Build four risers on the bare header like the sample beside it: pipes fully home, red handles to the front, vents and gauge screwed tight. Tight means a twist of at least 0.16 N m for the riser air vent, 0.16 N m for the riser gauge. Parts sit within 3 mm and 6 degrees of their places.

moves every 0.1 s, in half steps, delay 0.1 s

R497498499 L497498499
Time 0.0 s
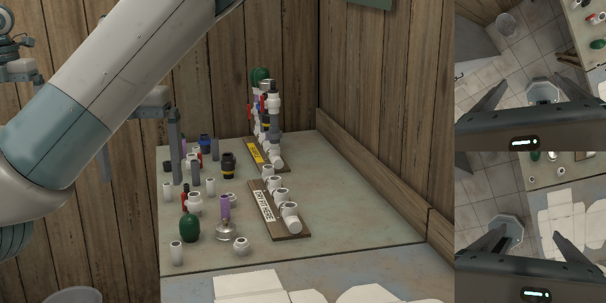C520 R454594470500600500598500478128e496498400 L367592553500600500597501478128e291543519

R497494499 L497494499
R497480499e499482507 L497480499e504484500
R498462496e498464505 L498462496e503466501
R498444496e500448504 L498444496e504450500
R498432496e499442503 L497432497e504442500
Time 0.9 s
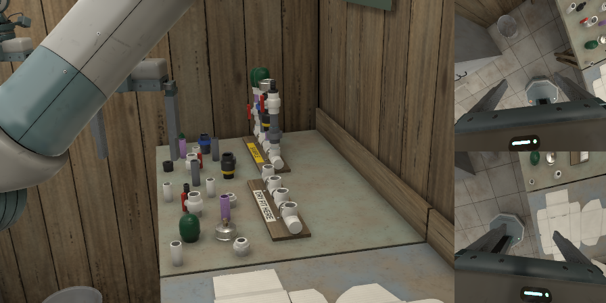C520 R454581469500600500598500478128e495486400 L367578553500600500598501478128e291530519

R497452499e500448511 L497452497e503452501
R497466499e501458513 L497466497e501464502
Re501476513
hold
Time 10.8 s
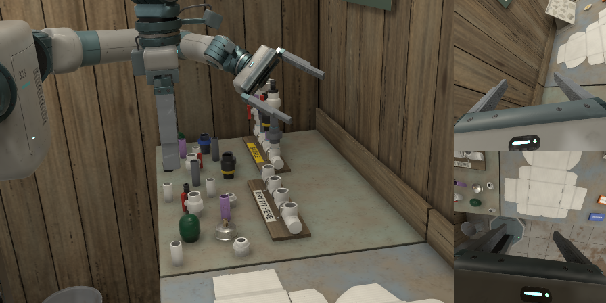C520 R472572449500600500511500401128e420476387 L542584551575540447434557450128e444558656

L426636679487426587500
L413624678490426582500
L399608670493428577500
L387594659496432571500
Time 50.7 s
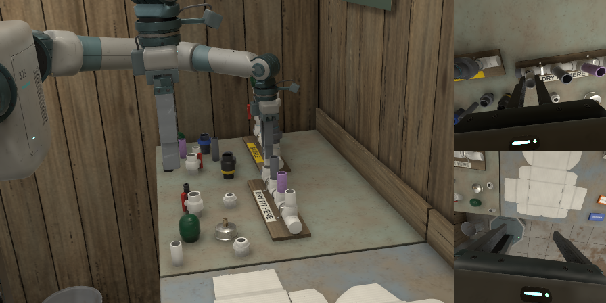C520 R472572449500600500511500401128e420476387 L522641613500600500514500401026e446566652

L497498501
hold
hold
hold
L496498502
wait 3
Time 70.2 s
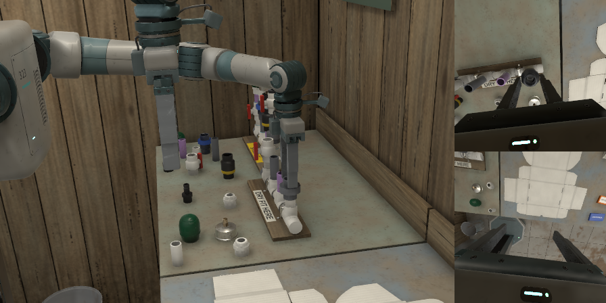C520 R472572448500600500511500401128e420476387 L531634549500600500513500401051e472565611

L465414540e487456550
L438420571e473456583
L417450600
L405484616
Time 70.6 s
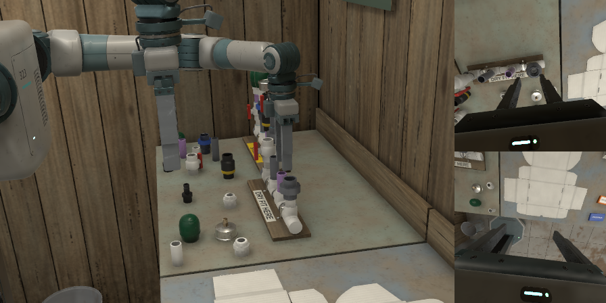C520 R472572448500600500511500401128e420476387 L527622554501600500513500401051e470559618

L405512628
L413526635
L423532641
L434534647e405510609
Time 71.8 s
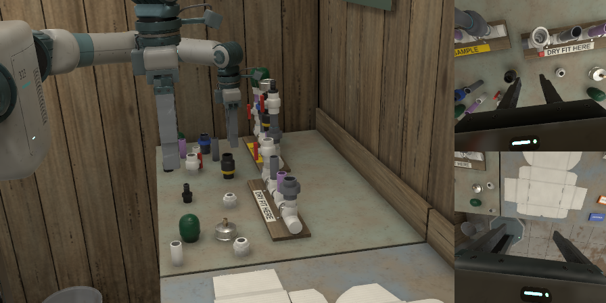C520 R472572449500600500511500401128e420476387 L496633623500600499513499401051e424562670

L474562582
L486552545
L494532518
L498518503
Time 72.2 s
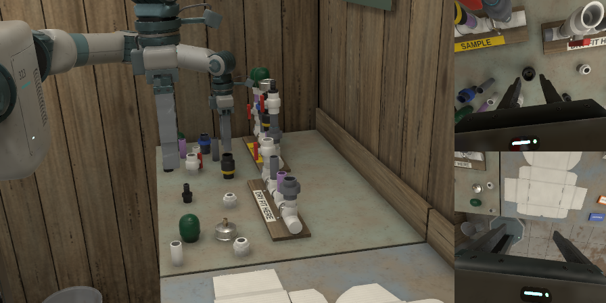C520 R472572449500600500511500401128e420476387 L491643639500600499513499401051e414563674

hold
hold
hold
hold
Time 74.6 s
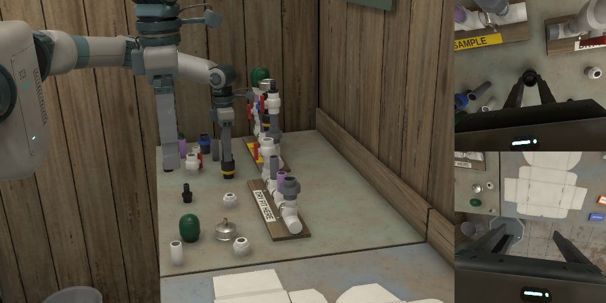C520 R472572449500600500511500401128e420476387 L491652639500600500513500401035e415567674

L508436470
L520420433
L532418396
L541426369e590486453
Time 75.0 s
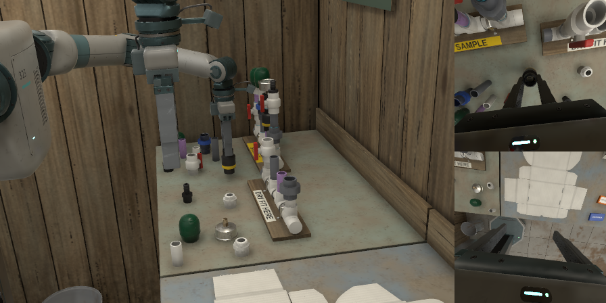C520 R472572449500600500511500401128e420476387 L492644635500600500513500401035e417565673

L545430358e600482442
L545434355
L545434355
L553434357
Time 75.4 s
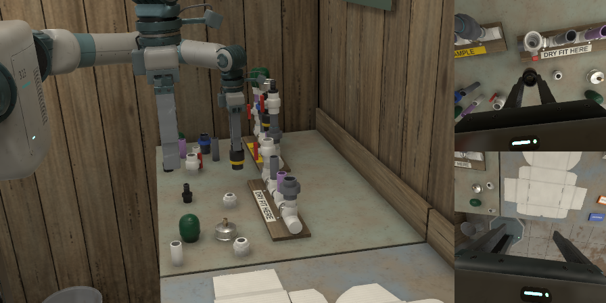C520 R472572449500600500511500401128e420476387 L500633613500600500513500401035e432562665

L562436360
L576438368
L590442376
L598448386e595472379
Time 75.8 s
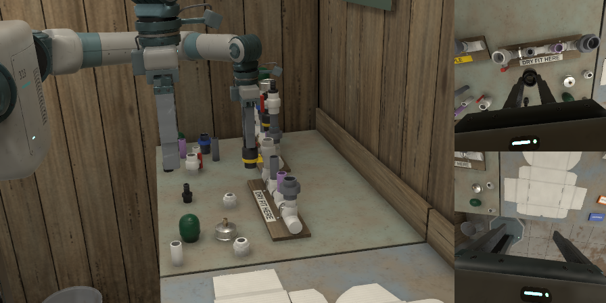C520 R472572449500600500511500401128e420476387 L510623590500600500513500401035e450560650

L598458398e586470379
L574482427
L546504457
L519514483
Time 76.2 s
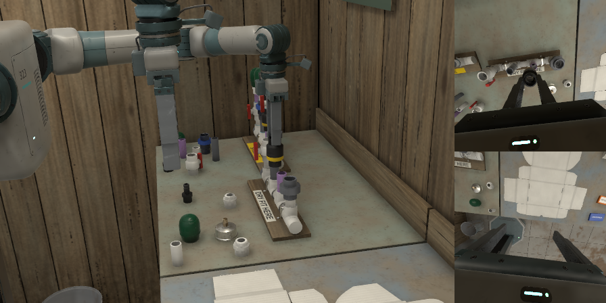C520 R472572448500600500511500401128e420476387 L526616572499600500513500401035e464555631

L505512496
L499508502
hold
hold
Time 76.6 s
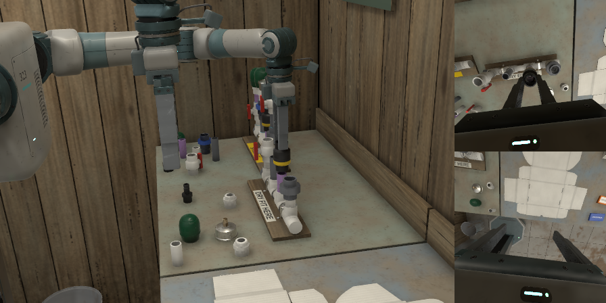C520 R472572449500600500511500401128e419477387 L528618570500600500513500401035e466556628

hold
hold
hold
hold
hold
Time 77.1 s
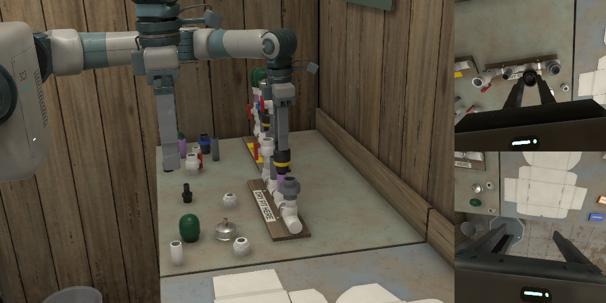C520 R472572449500600500511500401128e419477387 L529618570500600500513500401035e466556628

L495498504
hold
hold
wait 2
L497502501
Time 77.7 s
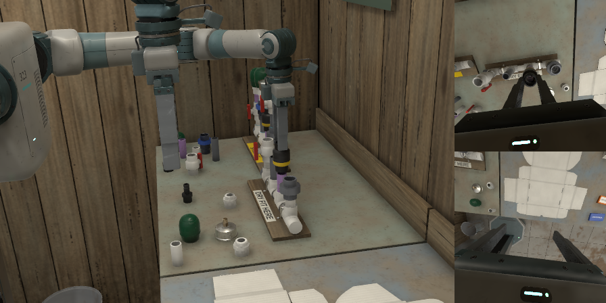C520 R472572449500600500511500401128e419477387 L528618570500600500513500401035e465556628

L497508501
L497518501
L497528501
L497532501
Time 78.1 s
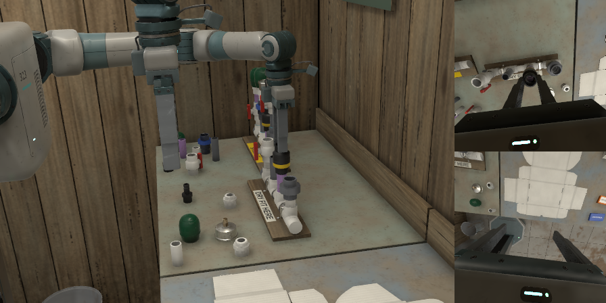C520 R472572448500600500511500401128e419477387 L528620570500600500513500401035e465557628

L499532502
L499522502
hold
L496504502
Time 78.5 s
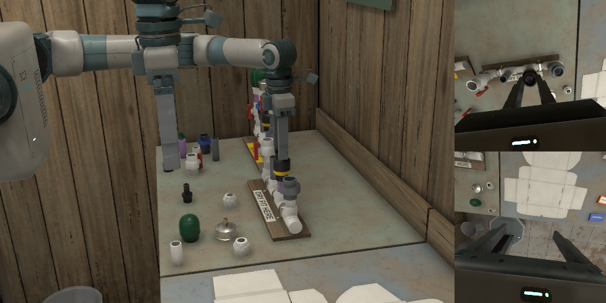C520 R472572448500600500511500401128e419477387 L528625570500600500513500401035e465560628

hold
hold
L496502502499500502517
L496498502
hold
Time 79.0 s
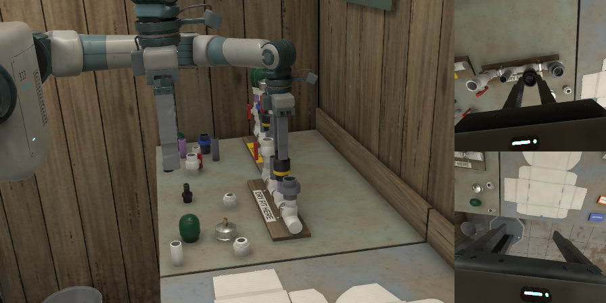C520 R472572448500600500511500401128e420477387 L528625570500600500513500401046e465560628

L497490501
L497488501
L497482501
L497454501
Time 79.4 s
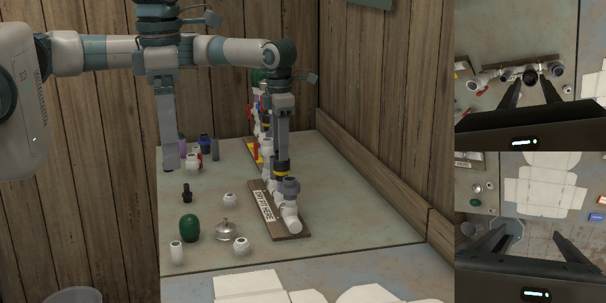C520 R472572449500600500511500401128e419477387 L528625570499600499513499401052e465560628

L496424507
L484398532e491444523
L468396563
L451432601
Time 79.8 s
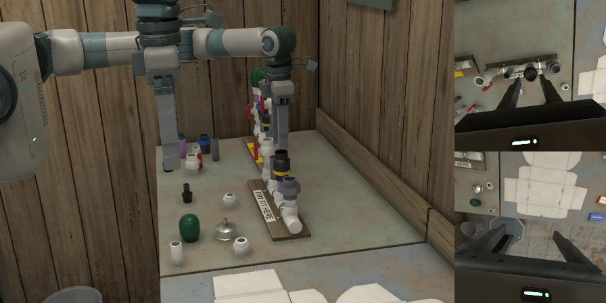C520 R472572448500600500511500401128e420477387 L528615572500600499513499401052e465555630

L440478627500500500500
L433516644
L433534648e409518605
L431544647e404520599
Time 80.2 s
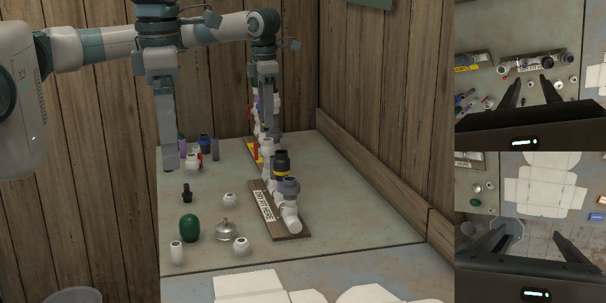C520 R472572448500600500511500401128e420476387 L519608590500600499513499401052e454552645

L430544645e401518591
L430544645e398514584
L430544645
L432544646
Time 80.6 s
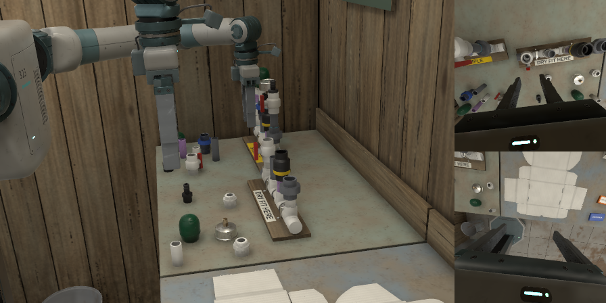C520 R472572449500600500511500401128e420476387 L508615614500600499513499401052e437555662

L430546645
L430546645
L431544643503500499500
L433544644
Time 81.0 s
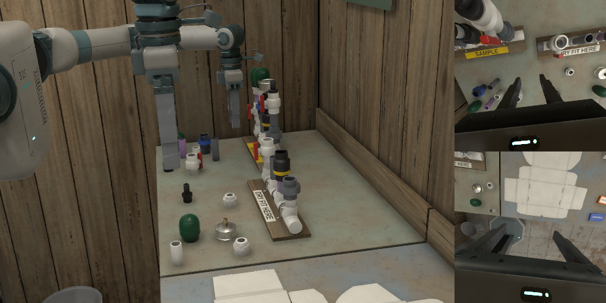C520 R472572449500600500511500401128e420476387 L497623638500600499513499401052e419557673

L433544644e408494535
L432544646
L432544646
L430544645
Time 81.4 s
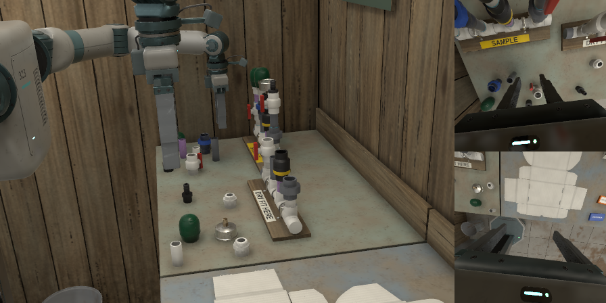C520 R472572449500600500511500401128e420476387 L487631662500600500513500401052e403557679

L431544643
L434548638
L439550626
L456546592
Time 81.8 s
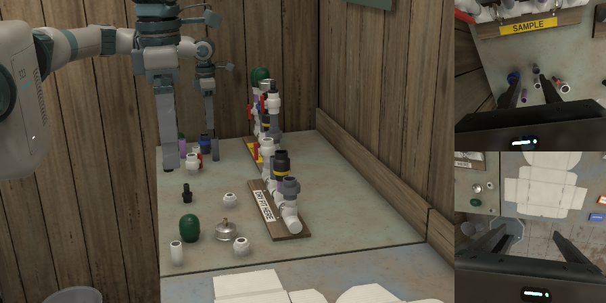C520 R472572449500600500511500401128e420476387 L476639686500600499513499401052e391557682

L473540554
L488528521
L495516504
hold
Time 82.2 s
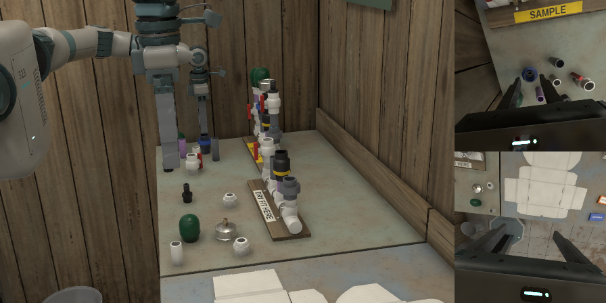C520 R472572449500600500511500401128e420476387 L470646698500600499513499401052e388558683

hold
hold
hold
hold
L499496497
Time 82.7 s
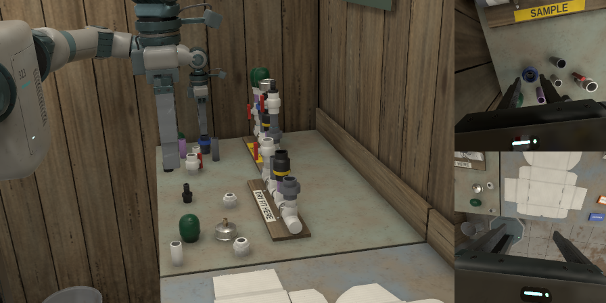C520 R472572449500600500511500401128e420476387 L470648698500600500513500401052e388558683

L500496496
hold
L500496496
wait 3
L498520499
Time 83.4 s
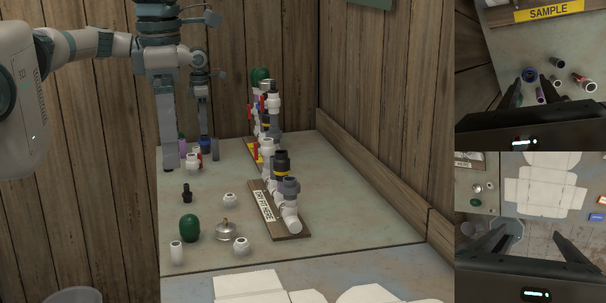C520 R472572449500600500511500401128e420476387 L470647698500600500513500401052e389558683

L498538499
L498538499
hold
hold
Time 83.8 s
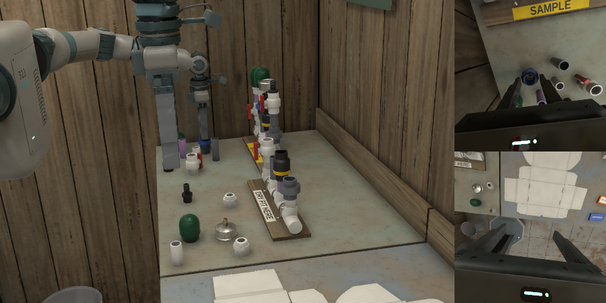C520 R472572449500600500511500401128e420476387 L470653698500600500513500401052e390560682

hold
hold
L497498498500500500460
L497498498500500500460
L498498499500500500463
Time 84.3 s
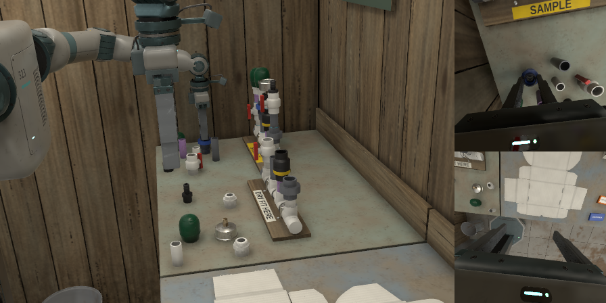C520 R472572449500600500511500401128e420476387 L470653698500600500513500401034e390560682

hold
L499480497
L499446497
L502406489
L506372473
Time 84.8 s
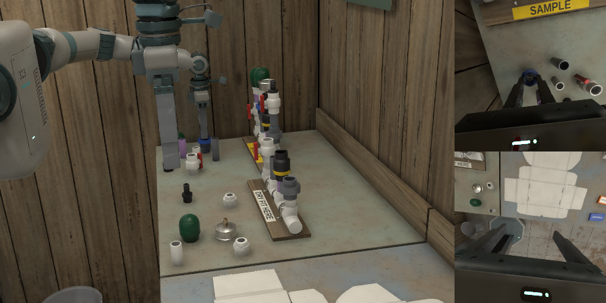C520 R472572449500600500511500401128e420476387 L470651698500600500513500401034e389560682

L516368445e498464503
L529382413
L542412383
L551440363
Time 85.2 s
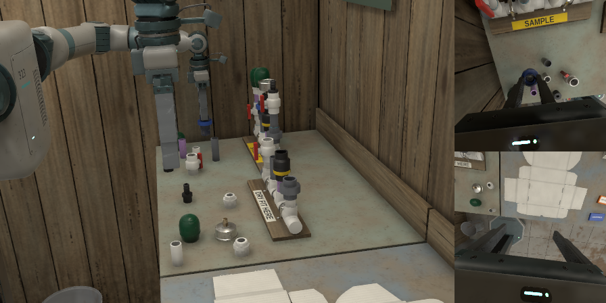C520 R472572449500600500511500401128e420476387 L473631691500600500513500401034e388554683

L553458353
L553466348
L554466346
L554468346
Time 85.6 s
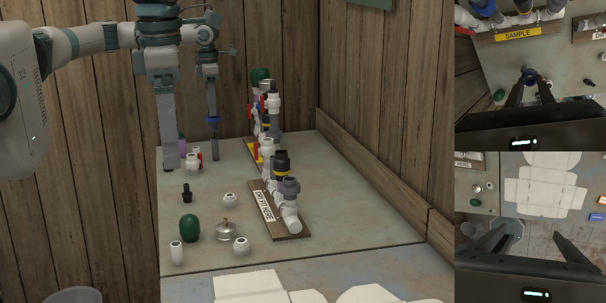C520 R472572449500600500511500401128e420476387 L482623668500600501513501401034e397554681

L556468347e602502464
L558468348e605496459
L559468349
L564470352
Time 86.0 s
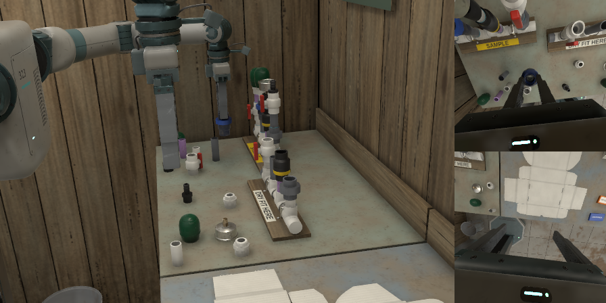C520 R472572449500600500511500401128e420476387 L491618643500600500513500401034e413555676

L571470356
L580472361
L589472366
L596472370e624486398
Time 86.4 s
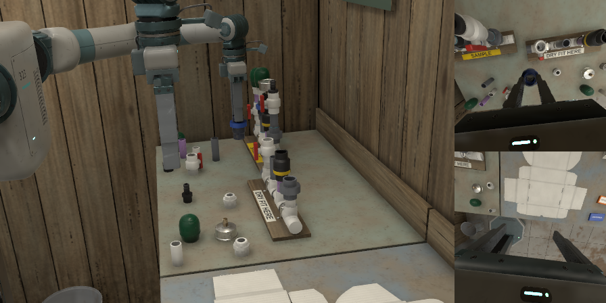C520 R472572449500600500511500401128e420476387 L503613620500600500513500401034e432554666

L597482376
L594500386
L574520409
L546532444
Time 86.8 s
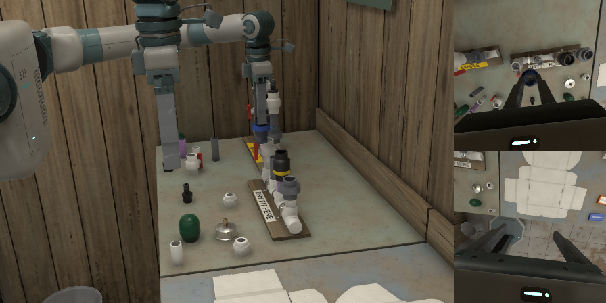C520 R472572449500600500511500401128e420476387 L519610599499600500513500401034e451553649

L519532474
L506522494
L499512502
hold
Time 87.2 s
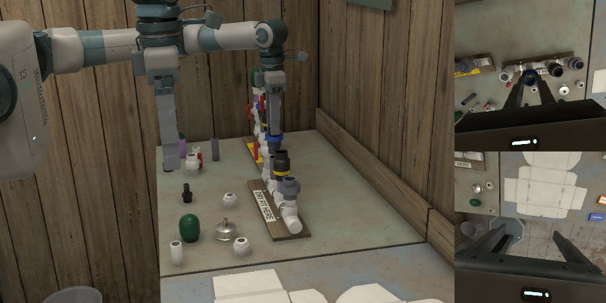C520 R472572448500600500511500401128e420476387 L525615592500600500513500401034e457556642

hold
hold
hold
hold
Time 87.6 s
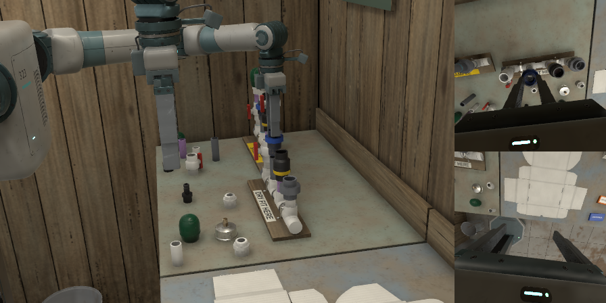C520 R472572449500600500511500401128e420476387 L526616592500600500513500401034e457556642

hold
hold
L497498501
L496498502
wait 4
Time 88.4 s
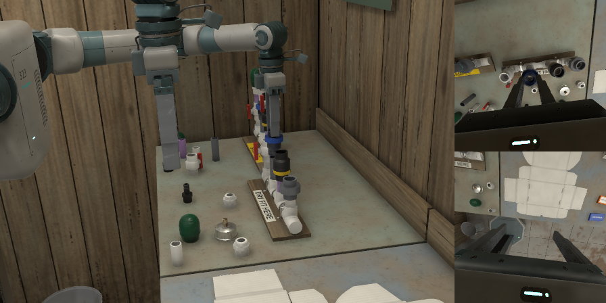C520 R472572449500600500511500401128e420476387 L525616592500600500513500401034e456556642

L497502501
L497510501
L497520501
L497528501
L497532501
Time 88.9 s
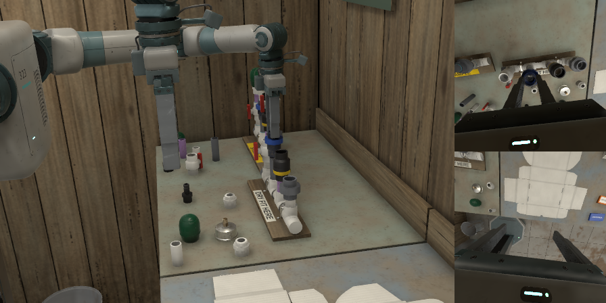C520 R472572449500600500511500401128e420476387 L525618592500600500513500401034e456557642

L497534501
L497524501
hold
hold
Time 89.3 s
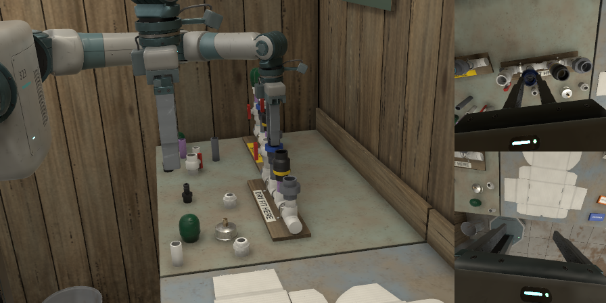C520 R472572449500600500511500401128e420476387 L525623592500600500513500401034e456560642

hold
hold
L497502501500500500512
L497498501
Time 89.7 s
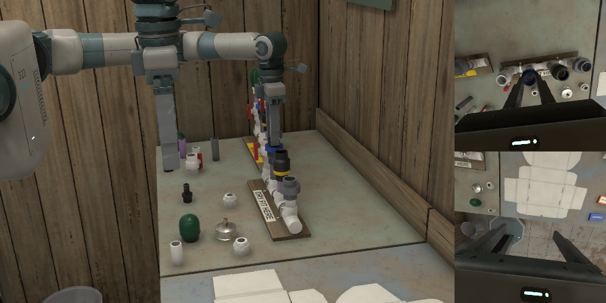C520 R472572449500600500511500401128e420476387 L525623592500600500513500401034e456560642

hold
L497490501500500500500
L496488500
L497480501
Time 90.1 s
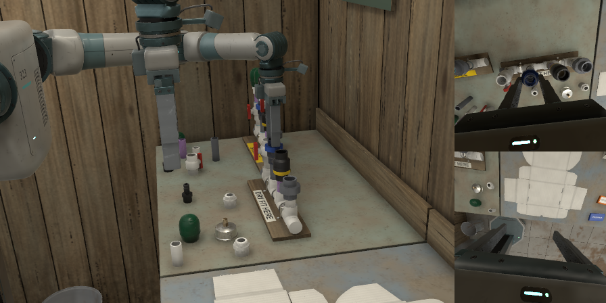C520 R472572449500600500511500401128e420476387 L525623592500600500513500401046e456560642

L493452505e501474503
L483422518e490456517
L450420550
L418440582
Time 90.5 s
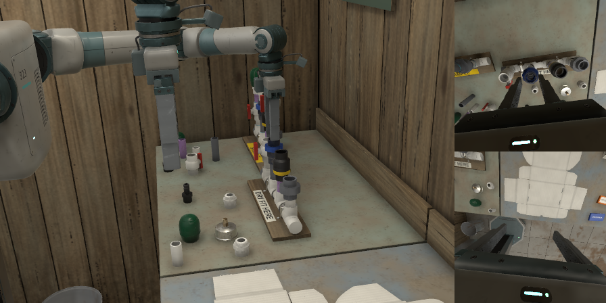C520 R472572449500600500511500401128e420476387 L525617593500600500513500401046e455556643

L396484613
L390518626
L396546636
L407556640
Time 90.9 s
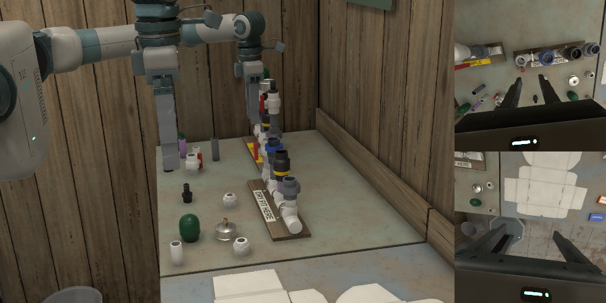C520 R472572449500600500511500401128e420476387 L510611609501600500513500401046e441554658

L419558647e381516574
L431560652e388510562
L435560656e394508552
L440562657e402508542
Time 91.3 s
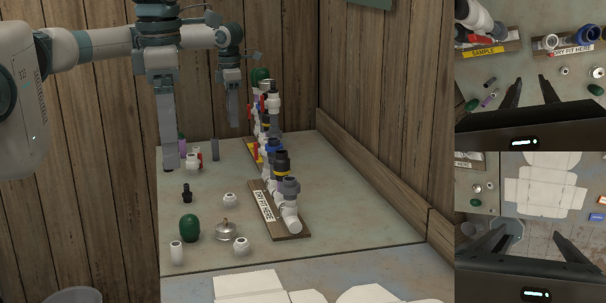C520 R472572449500600500511500401128e420476387 L497621633500600500513500401046e421557672

L441562658e407502537
L442562656
L445564651
L449564639
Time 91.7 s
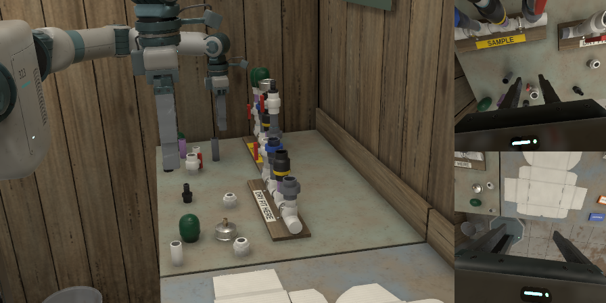C520 R472572449500600500511500401128e420476387 L487632659500600499513500401046e404558679

L463558601
L478546559
L490530522
L497518505
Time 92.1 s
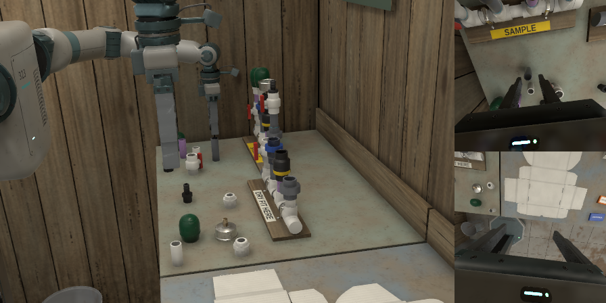C520 R472572449500600500511500401128e420476387 L480642677499600499513499401046e397559681

L498506499
hold
hold
hold
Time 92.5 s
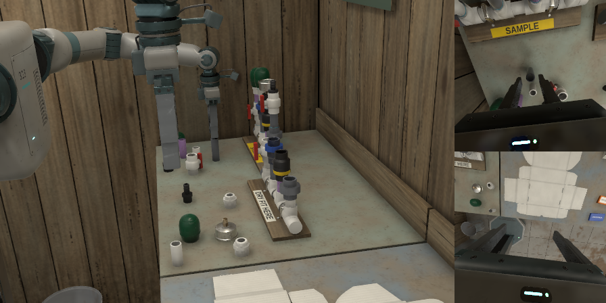C520 R472572449500600500511500401128e420476387 L480645678500600500513500401046e396560681

hold
hold
L499496495
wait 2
L499498497
